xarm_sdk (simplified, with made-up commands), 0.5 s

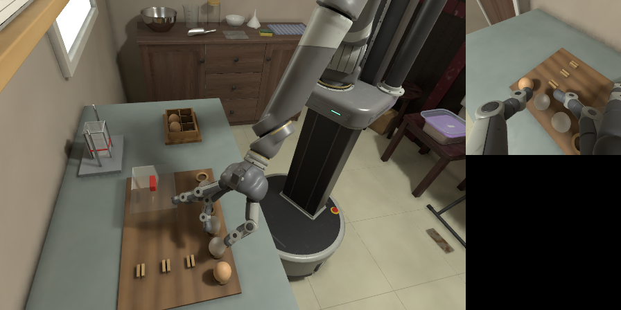R 691 125 107, 72 15 -68, 22 -97 2, 39, tips 0 -32 176, 30 125 157, 0 30 178, -30 124 157. Base. Camera 940 376 676, -54 -50 -67, -73 68 7
arm.set_servo_cartesian([690.5, 124.6, 106.6, 178.2, -47.2, 14.2])
arm.set_gripper_position(219)
arm.move_thumb(0.0, -32.5, 176.0)
arm.move_index(30.3, 124.8, 156.9)
arm.move_middle(0.0, 30.1, 178.5)
arm.move_ring(-30.3, 124.5, 157.3)
base.move(0.0, 0.0, 0.0)

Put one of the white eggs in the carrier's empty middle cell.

arm.set_servo_cartesian([689.5, 124.0, 97.9, 178.2, -47.1, 14.2])
arm.set_gripper_position(220)
arm.move_thumb(0.0, -32.1, 175.9)
arm.move_index(30.3, 124.9, 157.0)
arm.move_middle(0.0, 30.2, 178.4)
arm.move_ring(-30.3, 124.4, 157.4)
